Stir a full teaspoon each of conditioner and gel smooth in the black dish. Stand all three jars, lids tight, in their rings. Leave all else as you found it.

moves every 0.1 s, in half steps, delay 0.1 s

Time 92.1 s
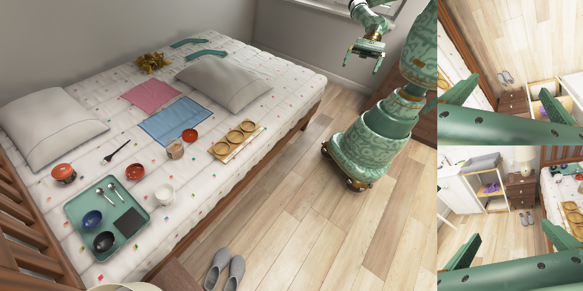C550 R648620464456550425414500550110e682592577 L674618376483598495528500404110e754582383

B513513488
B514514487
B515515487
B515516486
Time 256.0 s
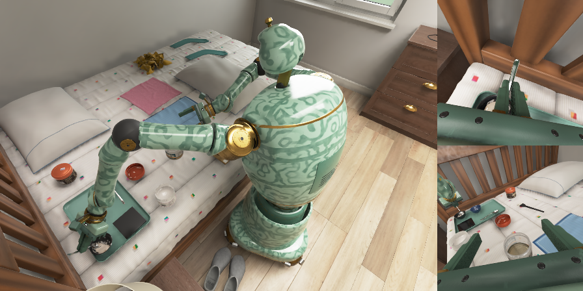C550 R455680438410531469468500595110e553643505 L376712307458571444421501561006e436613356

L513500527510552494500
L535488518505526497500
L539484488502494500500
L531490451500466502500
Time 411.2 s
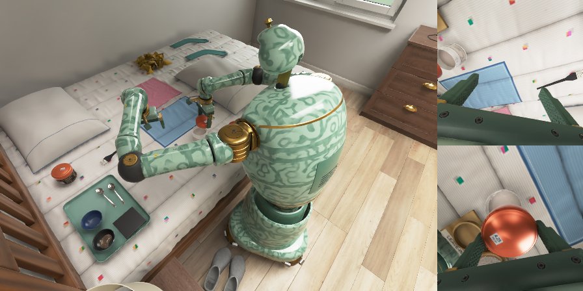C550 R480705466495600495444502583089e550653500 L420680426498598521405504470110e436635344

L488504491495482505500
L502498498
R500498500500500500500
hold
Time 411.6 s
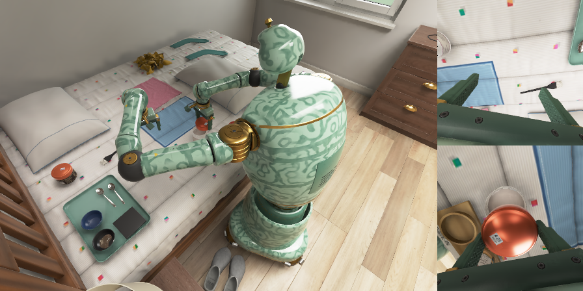C550 R480707466500600500433500575089e546653496 L417681424492598516410500456110e436634344

R500498498 L500498500
R500500498498500502500
R490506488492500510500
R480512477486500517500
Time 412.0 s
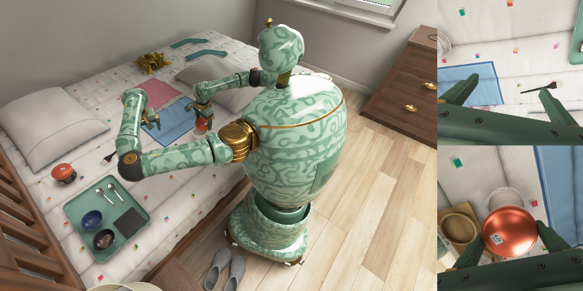C550 R479708465499600499433500574089e546653496 L416681424492598516410500457110e436634344

R480518479486500515500
R485522484492500510500
R488518487
R490510488500500500500
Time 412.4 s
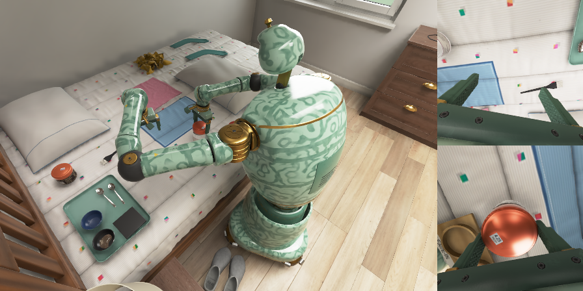C550 R475712461490599491433500574089e547660494 L416681424492598516410500457110e436634344

R493508492508500491500
R497510495514500485500
R498512498513500486500
R500516498510500492500
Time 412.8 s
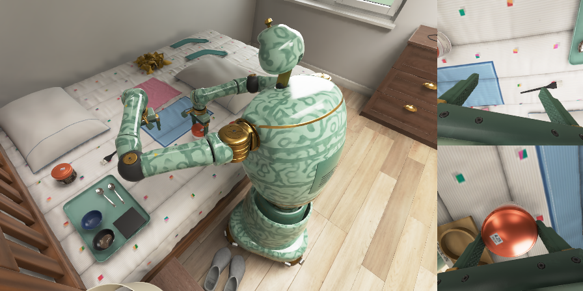C550 R474715460498600498433500574089e542658489 L416681424492598516410500457110e436634344

R502518500
R502518500
hold
R500512500
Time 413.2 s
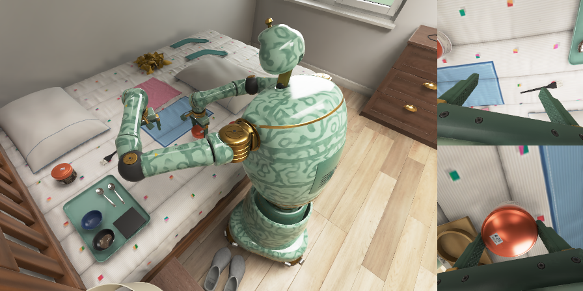C550 R474717460499600500433499574089e542659487 L417681423492598516410500457110e436634344

hold
L500500500
R500512500500508498500
R500510500500548498500e498492498
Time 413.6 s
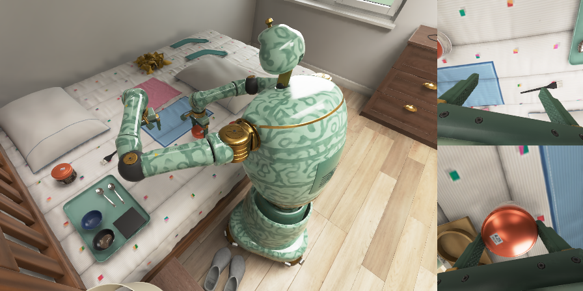C550 R474717460499600500433499575089e541659487 L417681423492598516410500457110e436634344

R500510498500590500500e498488500
R502510500500610500500e498488500
R502510500500616500500e498490500
R502510500500616500500e498490502
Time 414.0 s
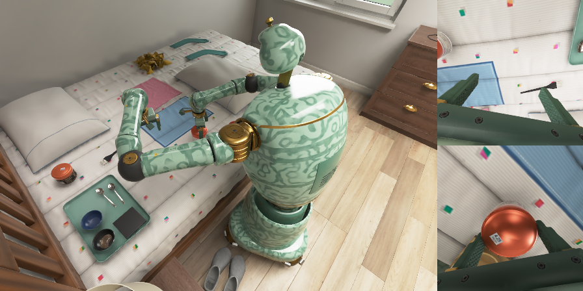C550 R474717459499600500490500600089e541656487 L417681423492598516410500457110e436634344

R500510502500616500500
R500510502500614500500
R502510502500614500500
R502508502500616500500
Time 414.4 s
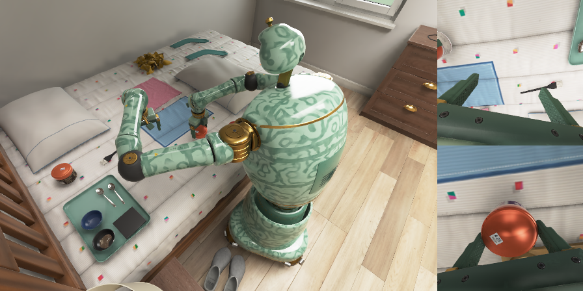C550 R474717459500600500567500574089e540653487 L417681423492598516410500457110e436634344

R502508502500616500500
R502508502500616500500e495482503
R502508500500616500500
R502508500500614500500
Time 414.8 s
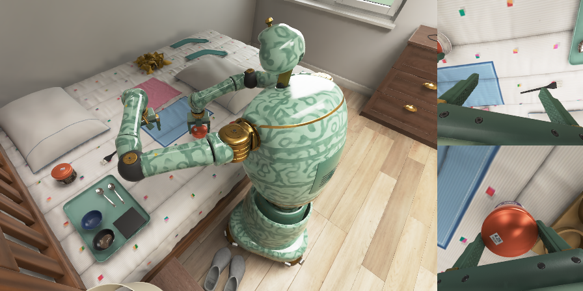C550 R473717459500600500600500499089e539650488 L417681423492598516410500457110e436634344

R502508500502616500500
R502508500502616500500
R502506502502616500500
R502506502502616500500e496478499
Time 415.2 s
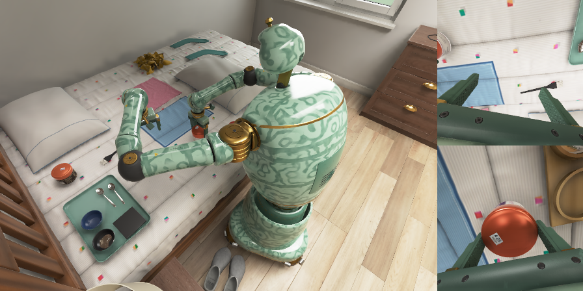C550 R473717459500600500566500425089e538646488 L417681424492598516410500457110e436634344

R502506500502614500500
R502506500502614500500
R500506500502614500500
R500506500502616500500e493476492
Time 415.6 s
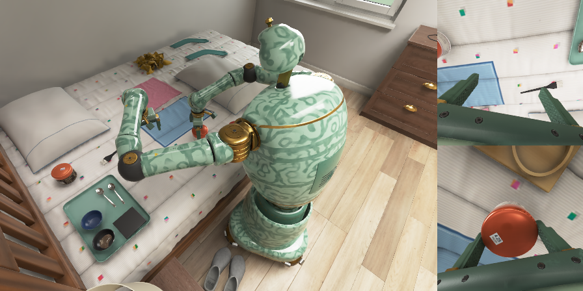C550 R473717460500600500489500401089e537642487 L417681424492598516410500457110e436634344

R502506500502614500500
R502506500502616502500
R500506500502608500500
R500504498502568500500
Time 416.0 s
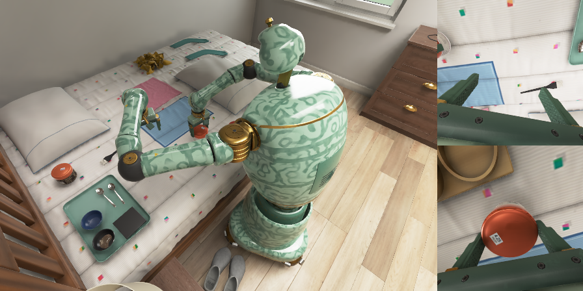C550 R474717460500600499419500442089e536637487 L417681424492598516410500457110e436634344

hold
hold
R500504502
hold
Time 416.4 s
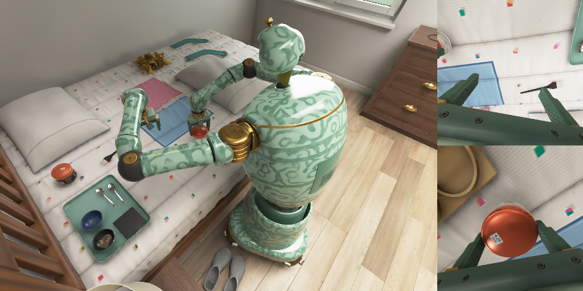C550 R474717460500600499409499459089e536635486 L417681423492598516410500457110e436634344

R500500502
R500482502
R500462502
R502446498
